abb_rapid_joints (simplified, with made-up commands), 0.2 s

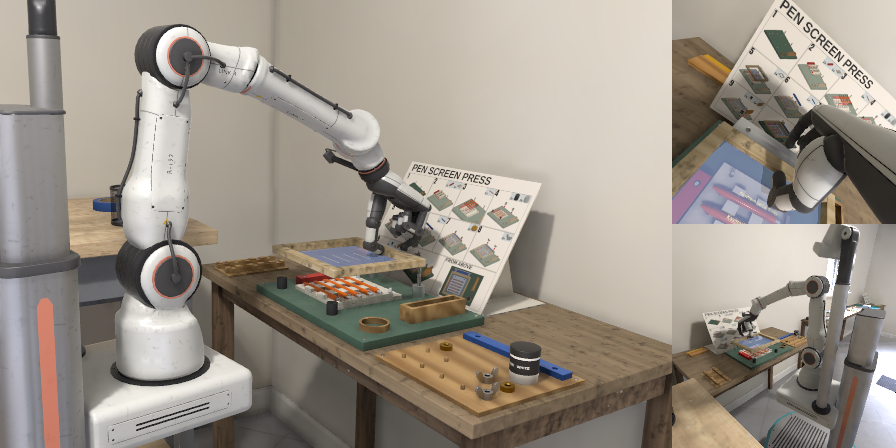R joints 4 -1 116 -14 36 -2, 605 -24 84, -5 0 -100, 99 -13 -4, 28, tips 23 32 158, 24 101 157, 9 63 90, -14 60 80, -31 59 73. Torso joints 351. Base. Camera -494 -1095 455, 64 74 -20, 76 -65 3
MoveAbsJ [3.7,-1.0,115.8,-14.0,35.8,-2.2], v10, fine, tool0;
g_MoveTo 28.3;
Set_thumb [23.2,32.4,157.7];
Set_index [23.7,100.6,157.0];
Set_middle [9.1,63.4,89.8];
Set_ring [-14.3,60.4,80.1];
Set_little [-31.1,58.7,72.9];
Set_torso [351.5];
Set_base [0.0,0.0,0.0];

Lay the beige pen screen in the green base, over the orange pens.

MoveAbsJ [4.2,-0.6,117.1,-11.9,33.7,-3.4], v60, fine, tool0;
g_MoveTo 13.2;
Set_thumb [23.9,51.0,151.9];
Set_index [26.6,82.5,150.0];
Set_middle [9.0,63.3,90.5];
Set_ring [-14.4,60.7,79.6];
Set_little [-30.3,58.5,73.5];
Set_base [-0.2,0.0,0.0];
